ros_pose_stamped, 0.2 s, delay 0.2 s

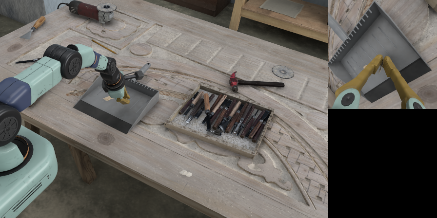R 543 24 704, 42 -2 -91, -78 -52 -35, 2. Camera -173 -496 1488, 65 33 -68, 50 -86 7
pose: {position: {x: 0.5428, y: 0.0239, z: 0.7045}, orientation: {x: -0.850, y: 0.481, z: -0.190, w: 0.098}}
gripper: {position: 0.0017}

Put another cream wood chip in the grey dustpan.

pose: {position: {x: 0.5541, y: 0.0564, z: 0.6814}, orientation: {x: -0.808, y: 0.531, z: -0.196, w: 0.166}}
gripper: {position: 0.0217}
